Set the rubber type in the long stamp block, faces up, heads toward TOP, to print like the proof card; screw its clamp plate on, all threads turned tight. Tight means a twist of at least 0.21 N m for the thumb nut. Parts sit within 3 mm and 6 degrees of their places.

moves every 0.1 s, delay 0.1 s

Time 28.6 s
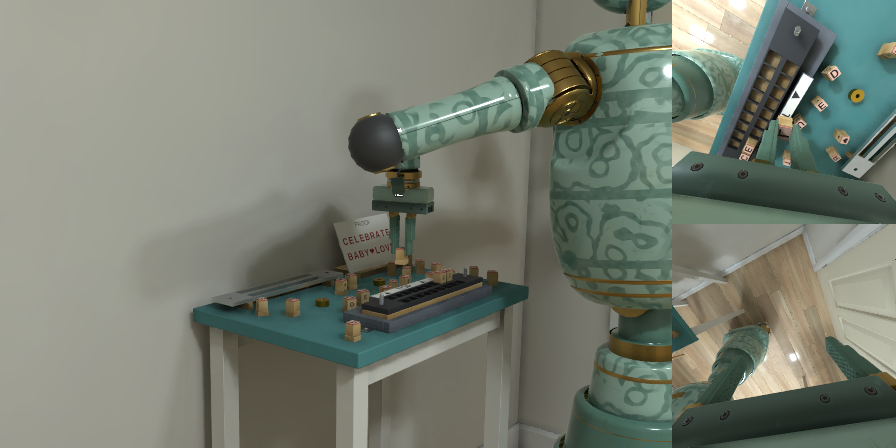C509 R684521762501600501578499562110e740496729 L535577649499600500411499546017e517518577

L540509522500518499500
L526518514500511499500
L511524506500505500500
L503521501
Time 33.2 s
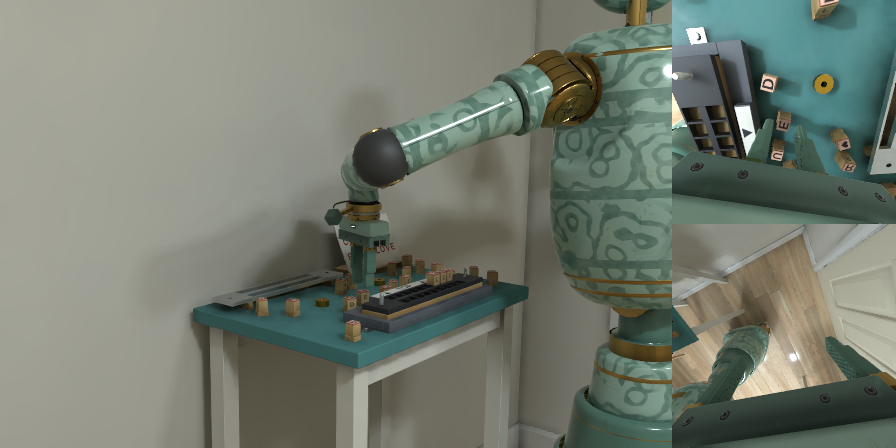C509 R684521762501600501578499562110e740496729 L514594649499600500447500585030e519525578

L500511500
L500508500
L500505499
L500503499
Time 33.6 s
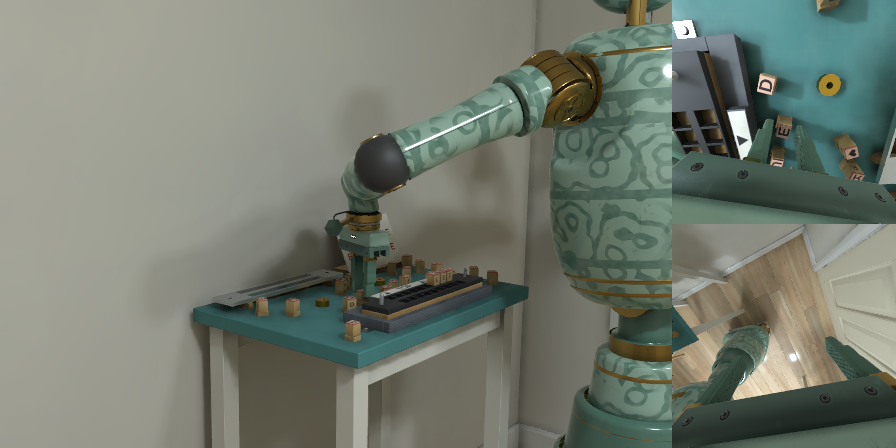C509 R684521762501600501578499562110e740496729 L514598649500600500447500585030e520527579

hold
hold
L500499500500500500470
hold
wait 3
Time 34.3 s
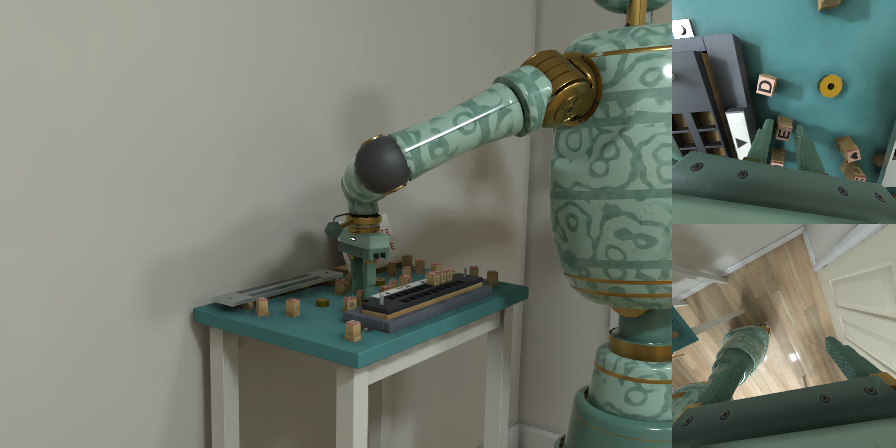C509 R684521762501600501578499562110e740496729 L514599649499600500447500585030e520527579

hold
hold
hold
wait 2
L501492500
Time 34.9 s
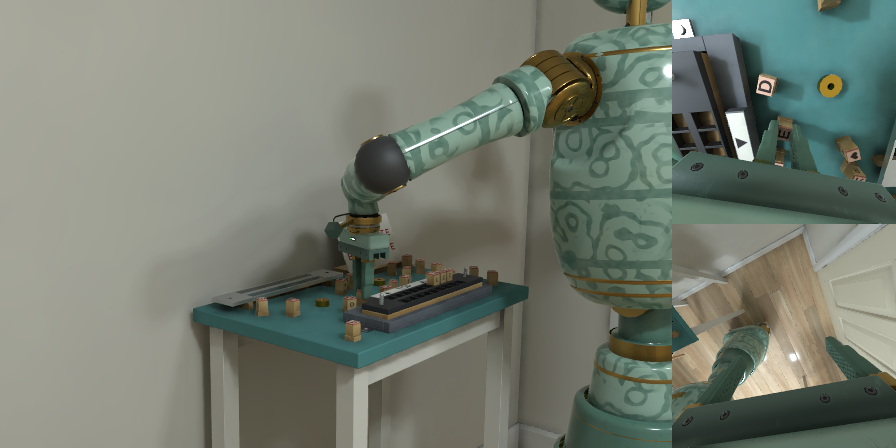C509 R684521762501600501578499562110e740496729 L514599649499600500447500585017e520527579

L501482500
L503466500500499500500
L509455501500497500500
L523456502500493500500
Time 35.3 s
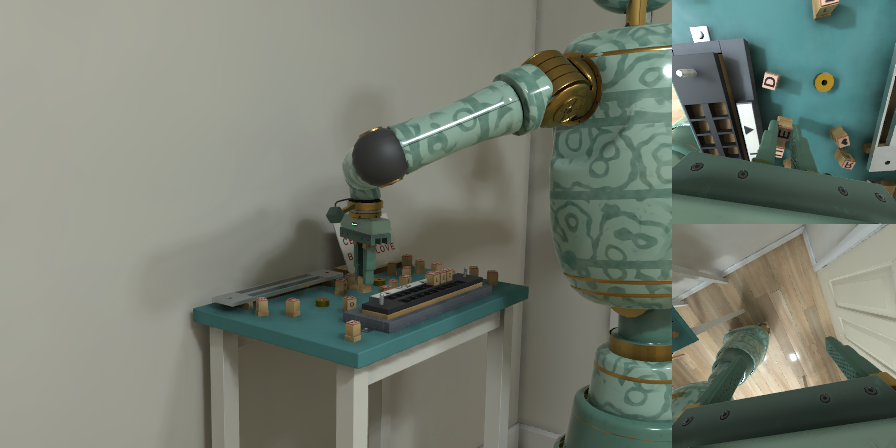C509 R684521762501600501578499562110e740496729 L515586649499600500445499584018e518522577

L539466504500489500500
L551480505499486499500
L555493505499485499500
L550504505500486499500
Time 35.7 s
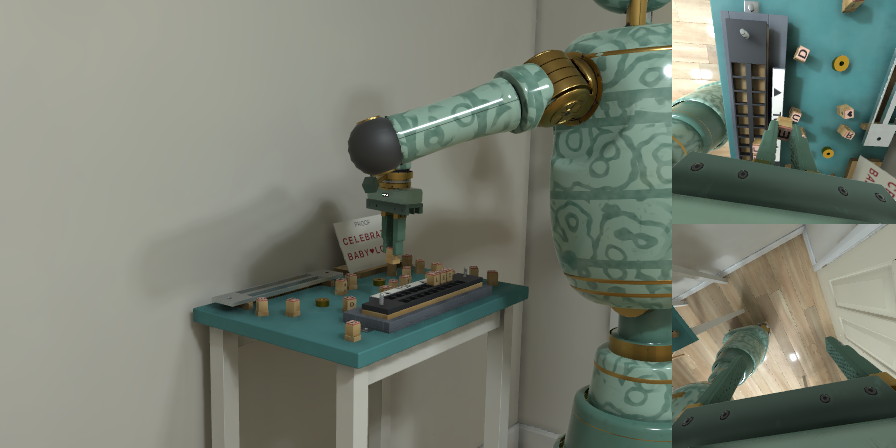C509 R684521762501600501578499562110e740496729 L534577651499600500431499572017e517521581

L540512504500488500500
L524520502500493499500
L511523501
L503519500
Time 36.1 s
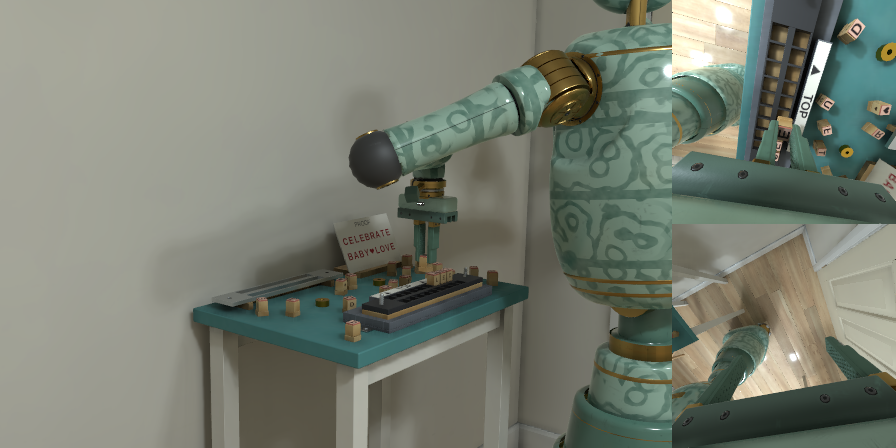C509 R684521763501600501578499562110e740496729 L545585652500600499423500564017e518527585

L500511500
L500505500
hold
hold
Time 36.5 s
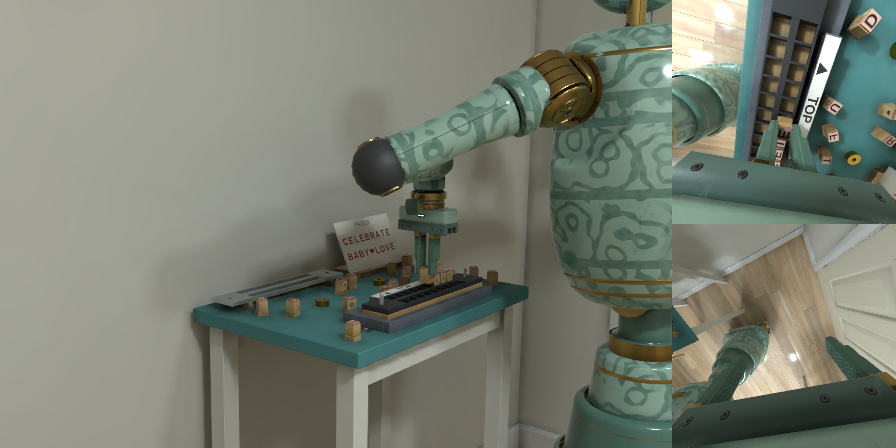C509 R684521762501600501578499562110e740496729 L545588652499600500424500565017e519528585

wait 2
L500500500
L500502500
L500505499
L500506499
L500506500
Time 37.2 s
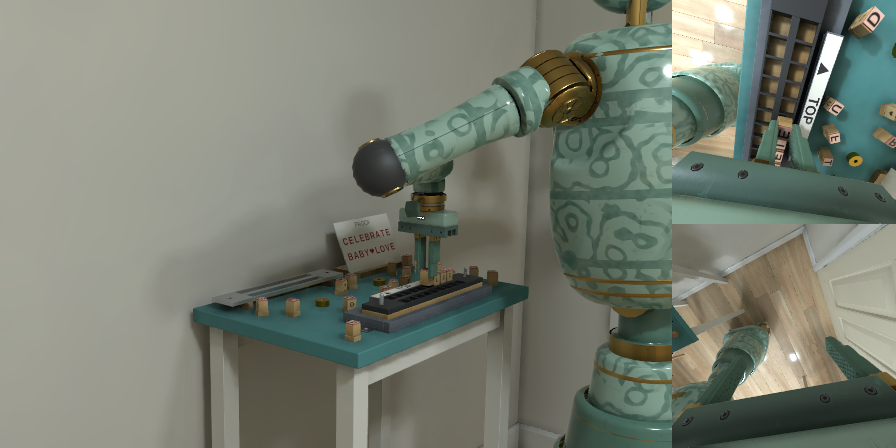C509 R684521762501600501578499562110e740496729 L545590652499600500424500565017e519529585

L500505500
L500505500
L500505500
hold
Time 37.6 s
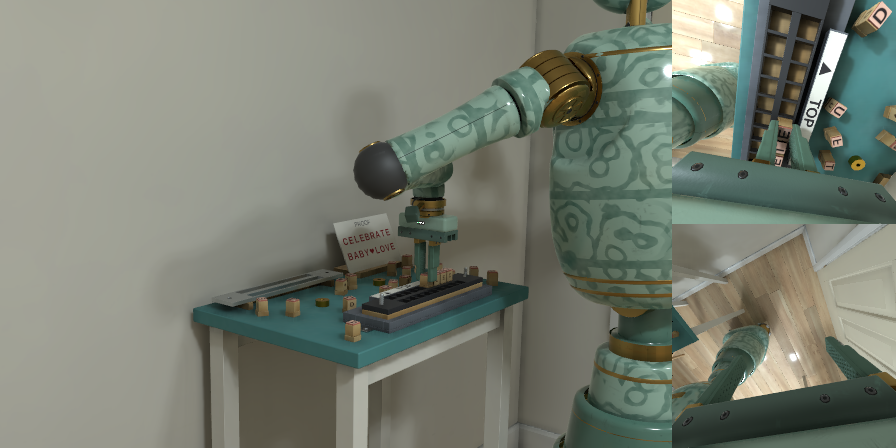C509 R684521762501600501578499562110e740496729 L545592652499600500424500565017e520530585

L500501499500499500510
L500500499500499500504
hold
hold
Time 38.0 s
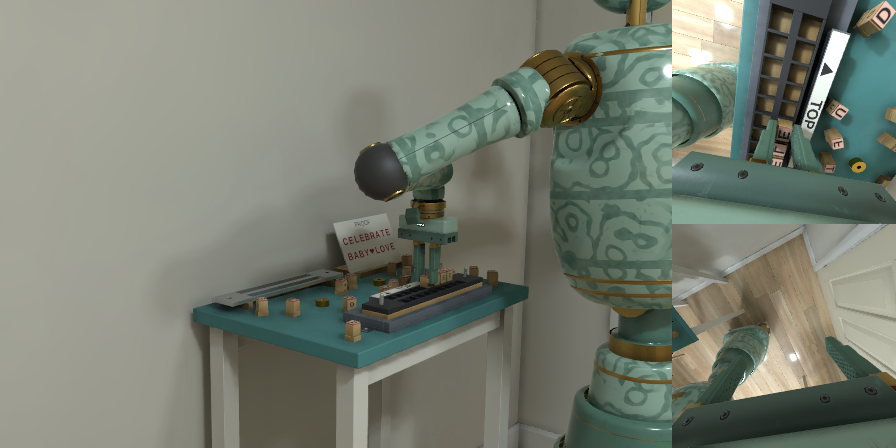C509 R684521762501600501578499562110e740496729 L545592652499600500423500564021e520530585

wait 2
L500490500
L501481502500500500509
L507474510500496500500
L514475522500492500500
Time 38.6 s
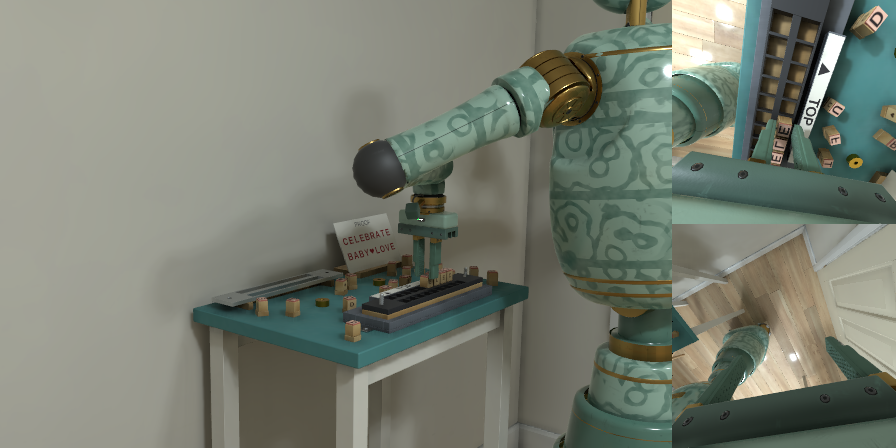C509 R684521762501600501578499562110e740496729 L546587652499600500423500563030e518528587

L523484536500486500500
L530494547500482500500
L533499552500480500500
L534500553500479500500e516509565
